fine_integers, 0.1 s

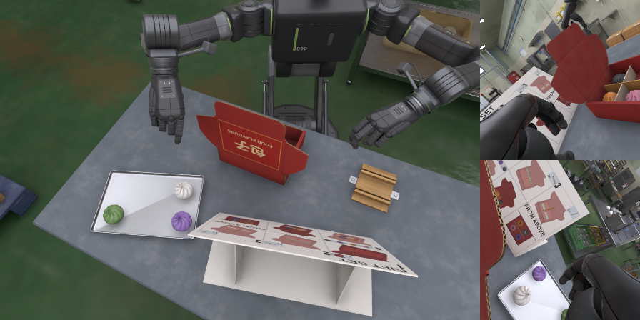R 562 -393 240, 3 -18 -98, 97 22 -1, 40, tips 15 9 124, 15 84 125, 6 44 74, -10 40 66, -21 39 59. L 546 77 162, 19 -37 -91, -40 82 -42, 31, tips 15 -24 124, 23 -69 125, 6 -70 125, -10 -40 66, -22 -39 59. Base. Camera 1025 -185 857, -52 -6 -85, -4 100 -5
56151,-39268,23988,18689,23485,-1844,4026,1529,868,12449,1478,8404,12525,628,4383,7422,-959,4038,6592,-2101,3926,5940,54623,7702,16231,-6743,28979,-6332,3057,1480,-2390,12441,2333,-6939,12526,614,-6954,12511,-1001,-4017,6622,-2160,-3882,5948,0,0,0

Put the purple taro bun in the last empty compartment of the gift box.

61197,-39749,20950,19017,23032,-1874,4077,1439,790,12449,1480,8391,12524,629,4384,7433,-965,4061,6528,-2075,3881,5921,54606,7688,16240,-6741,28978,-6338,3058,1485,-2379,12408,2309,-7003,12568,611,-6960,12508,-1007,-4023,6626,-2134,-3875,5948,14,-4,1
